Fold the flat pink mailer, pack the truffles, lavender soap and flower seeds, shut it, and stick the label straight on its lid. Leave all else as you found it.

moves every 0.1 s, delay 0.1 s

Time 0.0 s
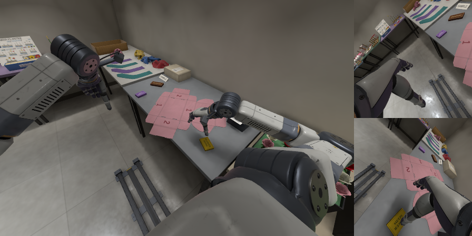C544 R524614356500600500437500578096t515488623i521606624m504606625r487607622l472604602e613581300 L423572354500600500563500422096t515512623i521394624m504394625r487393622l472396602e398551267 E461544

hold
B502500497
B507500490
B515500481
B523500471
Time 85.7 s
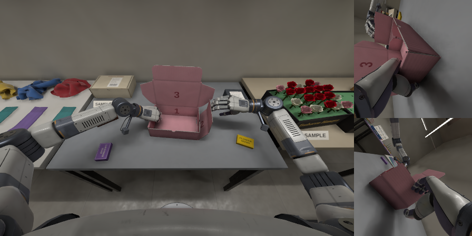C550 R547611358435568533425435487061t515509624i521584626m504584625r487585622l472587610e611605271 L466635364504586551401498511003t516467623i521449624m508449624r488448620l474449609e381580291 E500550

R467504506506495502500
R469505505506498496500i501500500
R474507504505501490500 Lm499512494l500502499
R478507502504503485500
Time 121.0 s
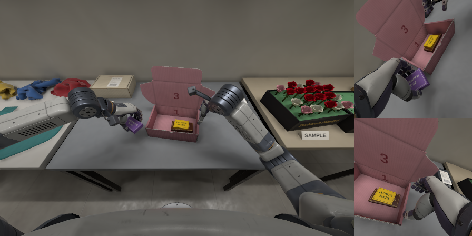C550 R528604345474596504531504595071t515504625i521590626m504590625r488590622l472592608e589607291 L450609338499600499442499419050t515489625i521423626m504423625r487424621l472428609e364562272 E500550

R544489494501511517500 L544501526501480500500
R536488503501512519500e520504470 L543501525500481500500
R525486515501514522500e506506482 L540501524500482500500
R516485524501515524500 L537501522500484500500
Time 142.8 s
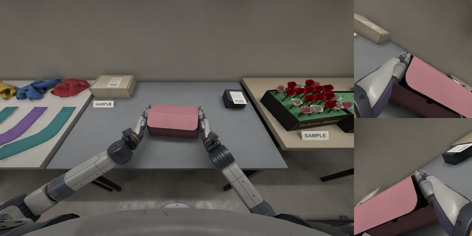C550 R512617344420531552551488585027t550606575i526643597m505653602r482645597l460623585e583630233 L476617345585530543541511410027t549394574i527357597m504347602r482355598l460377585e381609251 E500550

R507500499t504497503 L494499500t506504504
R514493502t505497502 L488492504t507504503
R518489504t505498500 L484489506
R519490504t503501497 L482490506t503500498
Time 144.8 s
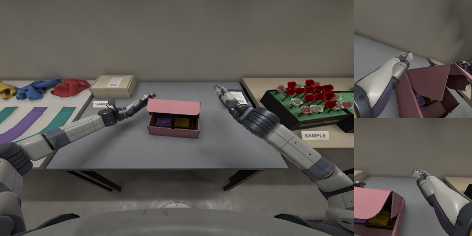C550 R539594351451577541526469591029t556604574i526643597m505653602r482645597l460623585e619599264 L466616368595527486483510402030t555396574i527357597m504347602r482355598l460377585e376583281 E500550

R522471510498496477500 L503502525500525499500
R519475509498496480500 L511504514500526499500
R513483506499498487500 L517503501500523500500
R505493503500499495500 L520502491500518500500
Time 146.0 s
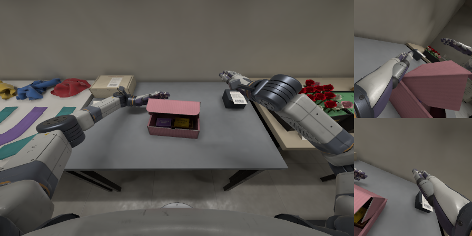C550 R549582356477591536510466593030t559602575i526642598m505652603r482645597l460623585e622584276 L473617372577525442438510422030t555396574i527357597m504347602r482355598l460377585e404583307 E500550

Rt492420545i495468523m499468518r504473520l506490512
Rt447409536m500465514r504467519l509487513
Rt443433518i498483508m500475507l509487511
Rt462464503m500486504r502487505
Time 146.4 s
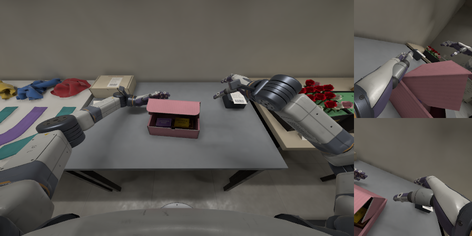C550 R549582356477591536509466593075t558526621i522613621m504620622r486620616l466614595e622584276 L473617372577525442438510422030t555396574i527357597m504347602r482355598l460377585e404583307 E500550

Rt486484497l503495504
Rt493494498l501497502
hold
Rt496501500i500497501m500498499r500497500l501498501
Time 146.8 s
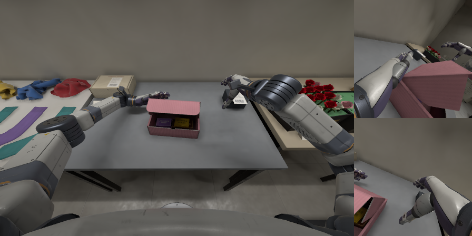C550 R549582356477591536510466593096t519489623i521606624m504606626r488607621l471605602e622584276 L473617372577525442438510422030t555396574i527357597m504347602r482355598l460377585e404583307 E500550

R493500498499500499500t499513501i500483501m500488499r500487500l501491505 L503501498499502500500
R483500495498501499500t499516501 L507502495499504500500
R471499492498501498500t500514500i500487500m500488500r500487500 L509502493500505500500
R463498490497501497500t500512500i500488500m500487500r500487500l500491503 L509502493500506501500
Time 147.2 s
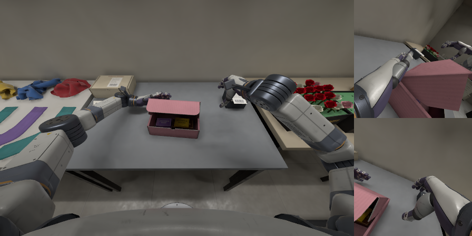C550 R546582355478591534510467594080t515499624i521591625m504597625r488596621l472598606e620585280 L474617371576524439436509424030t555396574i527357597m504347602r482355598l460377585e405583308 E500550

R459498489496501497500t500513500i500488500m500488500r500487500l500489503 L508501493500506501500
R458499489496501497500t500507500i500494500m500488500r500488500l500490502e462501538 L508501494500505500500
R457499489497501498500t500505500i500496500m500495500r500495500l500493500e459499536 L507501495500504499500
R457499491497501498500t500503500i500498500m500495500r500496500l500496500e457498533 L505501496500504500500
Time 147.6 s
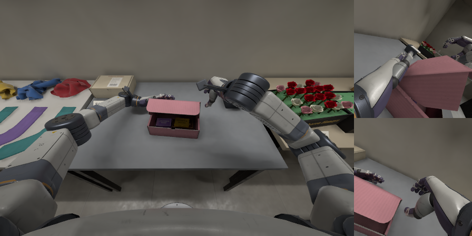C550 R527582349483594530510472595052t515513624i521579625m504581625r488580621l472585609e605587295 L478618367570525433429509430030t555396574i527357597m504347602r482355598l460377585e408583309 E500550

R457500495497500498500m500496500l500496500 L503500498
R457500499497500499500t500501500m500499500l500497500
R457501501497500500500t500505500i500496500m500499500
R456501503t500501500i500499500
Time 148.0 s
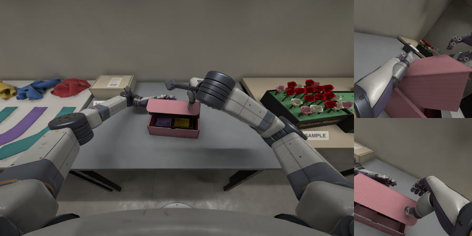C550 R509582347485595526510476596047t515516624i521577625m504578625r488578621l472580609e586587308 L479618366568525431427509432030t555396574i527357597m504347602r482355598l460377585e410583310 E500550

R456501505499500500500t500505500i500497500m500498500e460494515
R457501505498500500500t500499500i500502500m500499500e467483516
R457502504e473475516
R459504504499500501500e477472514
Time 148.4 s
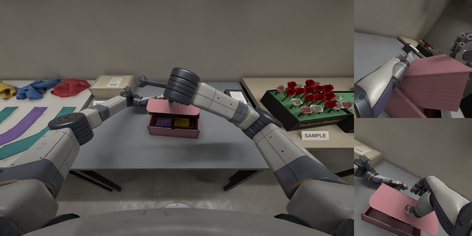C550 R492582349485596523510478597042t515519624i521574625m504577625r488578621l472579609e569583315 L479618366568525431427509432030t555396574i527357597m504347602r482355598l460377585e410583310 E500550

R465506504e480476510 L500500500
R473508503e485481507
R483506502e490488504
Re496496501
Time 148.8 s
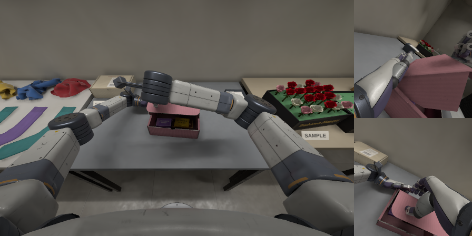C550 R477585351485596523511479597044t515517624i521577625m504577625r488578621l472579609e560572320 L479618366568525431428509432030t555396574i527357597m504347602r482355598l460377585e410583310 E500550

hold
hold
R500500500
hold
R500502500
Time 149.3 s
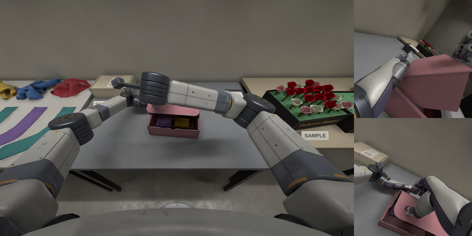C550 R475585351484596523510479597045t515517624i521577625m504577625r488578621l472579609e559571320 L479618366568525431428509432030t555396574i527357597m504347602r482355598l460377585e410583310 E500550

R500507501e503500500
R500513502e505496501
R500517503501500499500e506496501
R501520504503500499500e506502499
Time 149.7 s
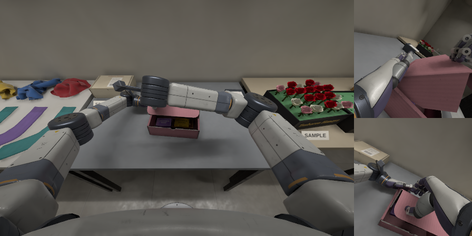C550 R475588351484596523510479597045t515517624i521577625m504577625r488578621l472579609e560570320 L479618366568525431428509432030t555396574i527357597m504347602r482355598l460377585e410583310 E500550

R501520504506500499500
R501519504509500499500
R500518501513500499500
R500518497516500499500t499502500
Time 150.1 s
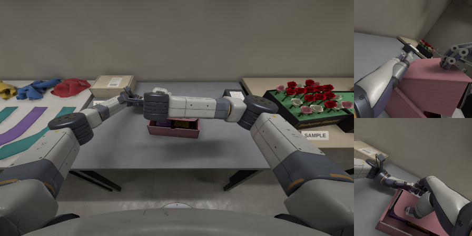C550 R475595353486594530510471595046t516515624i521577625m504577625r488578621l472579609e562573320 L479618367568525431428509432030t555396574i527357597m504347602r482355598l460377585e410583311 E500550

R499520493518500498500t499503500
R499521491518500498500
R499521490517500498500
R499521490516500498500t499503500
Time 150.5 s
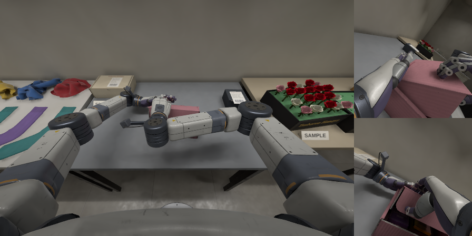C550 R475604350488583555509446584046t515516624i521577625m504577625r488578621l472579609e561577318 L479618367568525431427509432030t555396574i527357597m504347602r482355598l460377585e410583311 E500550

R499518492513500499500t499503500
R499515494510500499500
hold
R500503499t499503500r499499500
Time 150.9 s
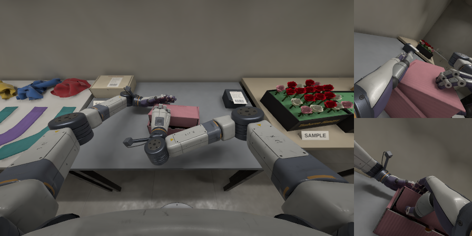C550 R475609347489573568508433574046t515517624i521577625m504578625r488578621l472579609e558582317 L479618367568525431427509432030t555396574i527357597m504347602r482355598l460377585e410583310 E500550

Rm500498500
Ri501499500
R500501500499500500500m500497500
R500501499494500501500i501498500
R500501497488500501500i500498500m500496500r500498500
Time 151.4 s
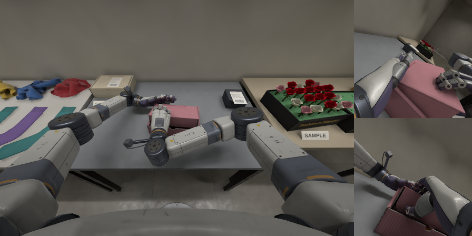C550 R475610347489572568507432573046t515517625i521577625m504578625r487578621l472579609e558583317 L479618367568525431427509432030t555396574i527357597m504347602r482355598l460377585e410583310 E500550

R500501495484500502500
R500501495482500502500t500504499
R500502495481500502500m500494499
R499503496481500502500r501498500e503502499
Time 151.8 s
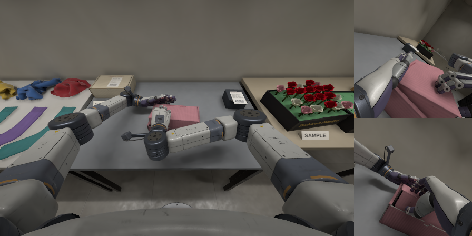C550 R474610345487585551509450586045t514517625i521576625m504579626r487578622l472579609e560584316 L479618366568525431427509432030t555396574i527357597m504347602r482355598l460377585e410583310 E500550

R499505498481500502500t500499500i500501500m500494498r501500500e502501499
R500506500481500502500t500498500r500501500e503502499
R500508499482500502500m501494499
R500510500484500502500t501498500
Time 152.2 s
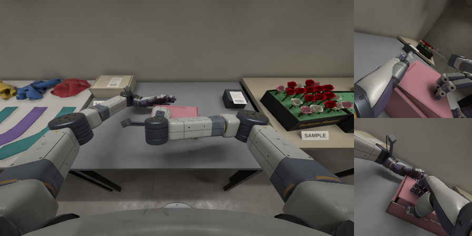C550 R474613343485596525510476597043t514519624i521576625m504576625r488576622l472579609e561585315 L479618366568525431428509432030t555396574i527357597m504347602r482355598l460377585e410583310 E500550

R500510500488500501500m500496500
R500509500492500501500m500498500
R500507500495500501500m499500500
R500505501
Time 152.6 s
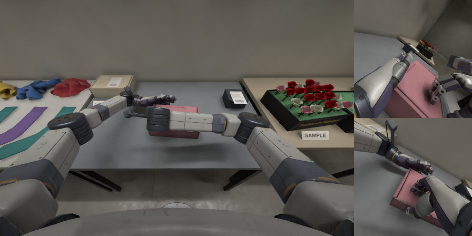C550 R474616342483598508510494599043t515517624i521577625m504573625r487577622l472579609e562587314 L479618366568525431428509432030t555396574i527357597m504347602r482355598l460377585e410583310 E500550

R500505500m500502500
Rm500502501
Rm500503501
Rm499504502
R500503500 L500499501
R500498500m499505502e501494499 L500494501e501492501
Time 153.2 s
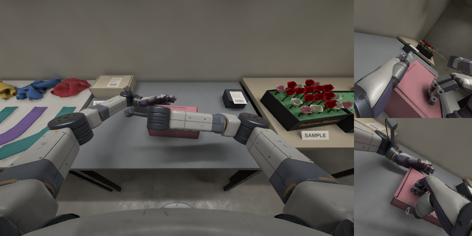C550 R474617342483598506510495599043t515517624i521577625m504573624r487577621l472579609e562587314 L479618367568525431428509432030t555396574i527357597m504347602r482355598l460377585e410583311 E500550

R500490501m499505502r501500501e501486499 L500487501e502484501
R501484501499500500500m500504501e501481500 L500482500e502480501
R501484499m501500500e500483500 L500484499e501484500
R500490500m501499499e500490500 L500490499e500491500
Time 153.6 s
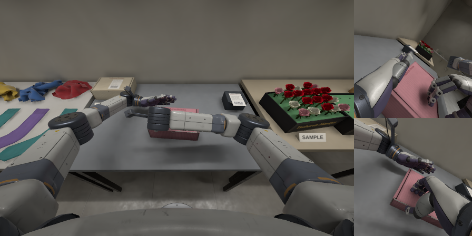C550 R474618342483598505510497599046t515517624i521577625m503578626r488578622l472579609e562588314 L479618366568525431428509432030t555396574i527357597m504347602r482355598l460377585e410583310 E500550

Rm500498499r499500499 Le499497500
hold
hold
hold
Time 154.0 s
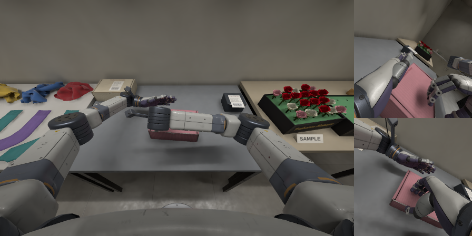C550 R474618342483598505510497599045t515517624i521577625m504577625r487577621l472579609e562588314 L479618366568525431428509432030t555396574i527357597m504347602r482355598l460377585e410583310 E500550

R501492496501500500500
R503486495502501500500
R512484496506501499500
R523486500510500498500
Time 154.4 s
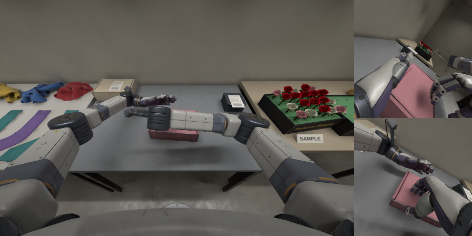C550 R475615341483598506510495599045t515517624i521577625m504577625r487578621l472579609e562587314 L479618366568525431428509432030t555396574i527357597m504347602r482355598l460377585e410583310 E500550

R536490505514500497500e532491498 L500500500
R545495509518501496500e541490495 L500499501
R549497511521501495500e545491491 L498494502500498500500
R549498511521501495500e546492487 L495488502499497500500
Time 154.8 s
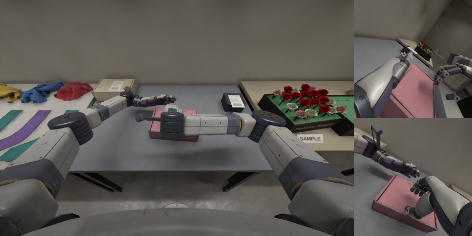C550 R486611343486596523511478597045t515517624i521577625m504577625r487578621l472579609e575584314 L479618366568525431428509432030t555396574i527357597m504347602r482355598l460377585e410583310 E500550

R550498512521501495500e547493482 L490481497499495502500
R550499512521501495500e547493479 L488477488498494505500
R550499512521501496500e545493476 L490480473497495509500
R549499512521501496500e542494473 L493485462496497511500
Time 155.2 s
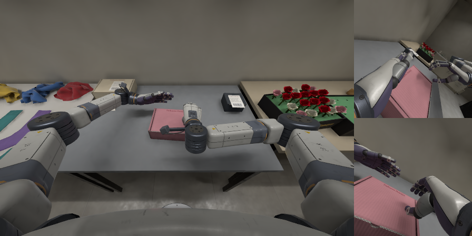C550 R511609349494583555509445583045t515517624i521577625m504577625r487578621l472579609e595580306 L476611365572526435432505427030t555396574i527357597m504347602r482355598l460377585e398578306 E500550

R550500512520501496500e540493471 L496490461496498511500
R550502512517500496500e537492469 L498493468496499509500
R551505513513500497500e535490468 L499497481
R550508512509501498500e531489469
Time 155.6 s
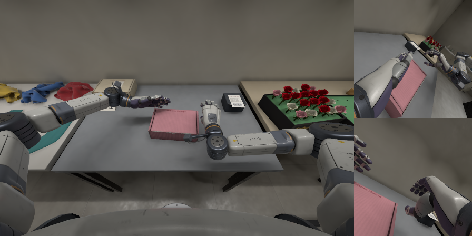C550 R532608356499564577505423564045t515517624i521577625m504577625r487578621l472579609e612577294 L473606350570533436435490424030t555396574i527357597m504347602r482355598l460377585e382568297 E500550

R550509512506501499500e526489470
R550509512505500499500e524488470
R550509511505500499500e520489472
R551509511506500499500e516491475 L500500500500500501500
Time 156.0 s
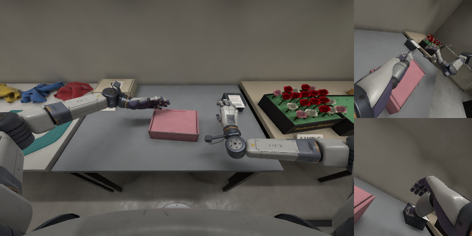C550 R554612361501555583504417555045t515517624i521577625m504577625r487578621l472579609e624572280 L473606348569533436435489425030t555396574i527357597m504347602r482355598l460377585e381567295 E500550

R551510511506501499500e513492479 L500500500
R551511511505501499500
R547511511505500499500
R543512510504500499500
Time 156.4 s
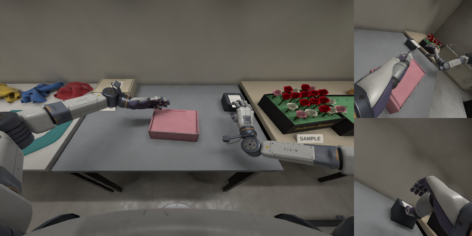C550 R573615365502549587503413549045t515517624i521577625m504577625r487578621l472579609e630569271 L473606348569534436435489424030t555396574i527357597m504347602r482355598l460377585e381567296 E500550

R531517507503501499500
R519522504
R508523502501500500500e494509509
R503519501e494508509
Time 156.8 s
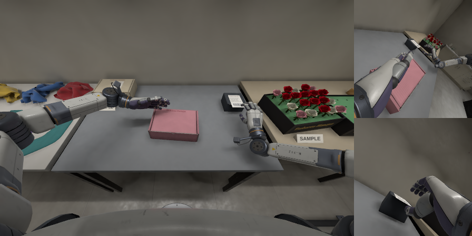C550 R590623369503544590502410544045t515517624i521577625m504577625r487578621l472579609e630570269 L473606348569534436435489424030t555396574i527357597m504347602r482355598l460377585e381567296 E500550

R500511501e496505506
hold
hold
hold
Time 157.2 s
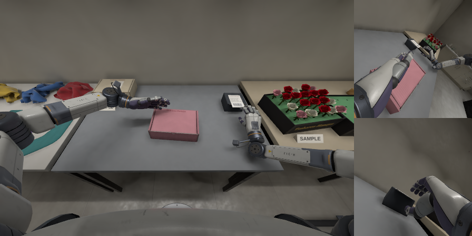C550 R591628369503544590502410543045t515517624i521577625m504577625r487578621l472579609e629573272 L473606348569534436435489425030t555396574i527357597m504347602r482355598l460377585e381567296 E500550

R500499509t500504500i500495500m500495500r500495500l500495500
R500499518
R500500523t500504500i500495500m500495500l500495500
R500500523t500503500i500495500m500495500r500495500l500495500
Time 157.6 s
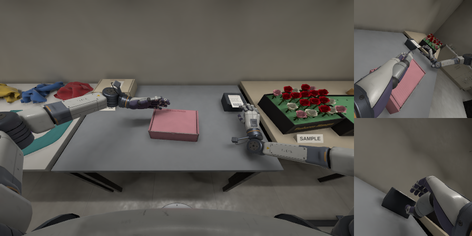C550 R591628373503543590502410543039t515519624i521573625m504573625r487574621l472576609e628573274 L473606348569534436435489425030t555396574i527357597m504347602r482355598l460377585e381567296 E500550

R500499520500500499500t499503500i500495500m500495500l500495500
R501499515t499503500i500495500m500495500r500496500l500495500
R500500511t500503500i500495500m500495500r500496500l500495500
R500500508t500503500i500495500m500495500r500496500l500495500
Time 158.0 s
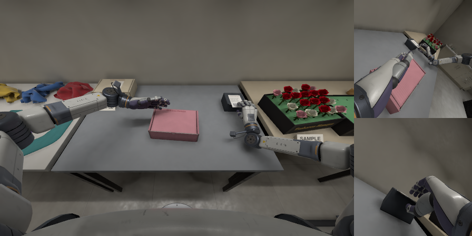C550 R591627382503544590501410544028t515523624i521567625m504567625r487569621l472569609e625575278 L473606348569534436435489425030t555396574i527357597m504347602r482355598l460377585e381567296 E500550

R500500505t500504500i500495500m500495500r500496500l500495500
Rt500504500i500495500m500495500r500496500l500495500
Rt500504500i500495500m500495500r500496500l500495500
Rt500504500i500495500m500495500r500496500l500495500
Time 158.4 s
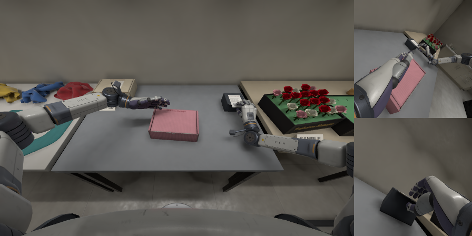C550 R591628384503544590501410544018t515527624i521561625m504561625r487564621l472563609e624575279 L473606348569534436435489425030t555396574i527357597m504347602r482355598l460377585e381567296 E500550

Rt500504500i500495500m500495500r500496500l501495500
Rt500504500i500495500m500495500r500496500l501495500
Rt500504500i500494500m500495500r500495500l500495500
Rt500504500i500495500m500495500r500495500l500495500
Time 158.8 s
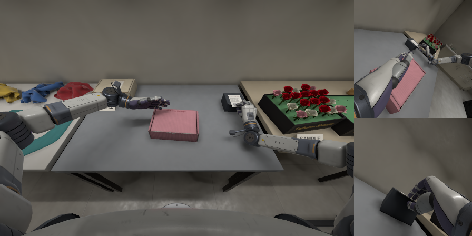C550 R591628384503544590501410544008t515532624i522555626m504555626r487559621l473557609e624575279 L473606348569534436435489425030t555396574i527357597m504347602r482355598l460377585e381567296 E500550

Rt500504500i499499499m500500499r500495500l500497500
Rt500504500m500501499r500495500
Rt500504500
Rt500504500
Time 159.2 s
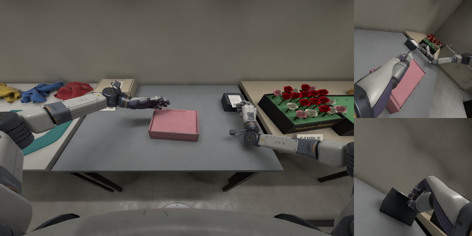C550 R591627384503544590501410544003t515537624i521554625m504554625r487553621l472553609e624575279 L473606348569534436435489425030t555396574i527357597m504347602r482355598l460377585e381567296 E500550

Rt500505500
Rt500505500
Rt500503499l500498500
Rt501507497i500496498m501498499r501498499
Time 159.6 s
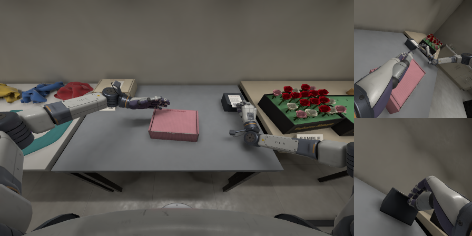C550 R591628384503544590501410544001t515539625i521555625m504555625r487552622l472553609e624575279 L473606348569534436435489425030t555396574i527357597m504347602r482355598l460377585e381567296 E500550

Rt501512495i500493497m501496498r501497499
Rt501514495i500492497
R500500500t501512496
R500498500
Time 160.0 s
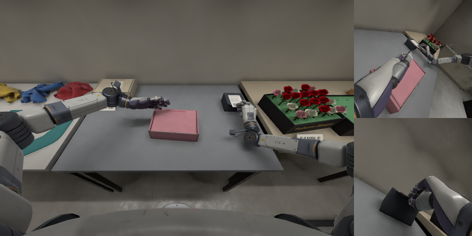C550 R591627384503543590501410543000t516540624i521554625m504554625r487552622l472551609e624575279 L473606348569534436435489425030t555396574i527357597m504347602r482355598l460377585e381567296 E500550

R500496499m500496499
R500493498
R499490495r500497498e504491498
R499485492t501511496m500496498e507489493
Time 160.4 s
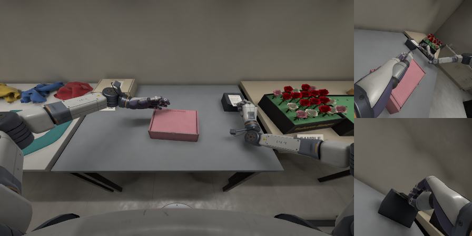C550 R591625383503544590501410544000t516542624i521553625m504554625r488551622l472551609e625574278 L473606348569534436435489425030t555396574i527357597m504347602r482355598l460377585e381567295 E500550

R500481491e509489489
R500477490r500500501e510488487
R500475488
R500471485
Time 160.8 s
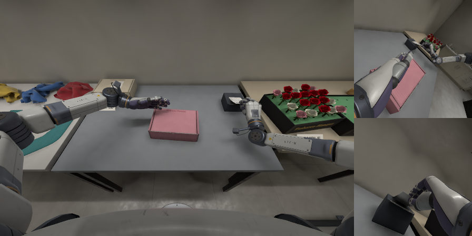C550 R591617379503544590501410544000t516542624i521553625m504553625r487550621l472551609e628569274 L473606348569534436435489425030t555396574i527357597m504347602r482355598l460377585e381567296 E500550

R498468482
R491470479i499493497r500499499
R481477480500499499500
R467485483501499497500
